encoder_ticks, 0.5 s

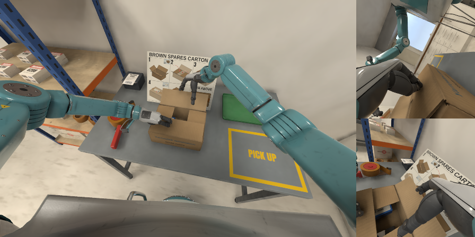R joints 61 10 -48 65 55 -68 14, 583 -9 203, -22 24 -94, 87 49 -8, 96, tips 15 -12 123, 21 105 124, 4 107 125. L joints 80 33 -126 72 21 50 22, 459 75 124, 20 -62 -75, 30 77 -56, 0, tips 12 -46 122, 21 -47 124, 4 -52 126. Torso joints 378. Base. Head 3 54. Camera 118 5 644, 59 4 -81, 6 -100 0
2744,2160,1506,2790,2679,1276,2207,96,15,-12,123,21,105,124,4,107,125,2959,2426,614,2867,2289,2622,2304,0,12,-46,122,21,-47,124,4,-52,126,378,0,0,2048,2087,2661

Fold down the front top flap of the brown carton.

2743,2153,1523,2798,2593,1251,2430,96,15,-12,123,21,106,124,4,106,125,2956,2424,614,2865,2289,2621,2302,0,16,-50,122,20,-42,123,4,-46,124,378,0,0,2048,2087,2661
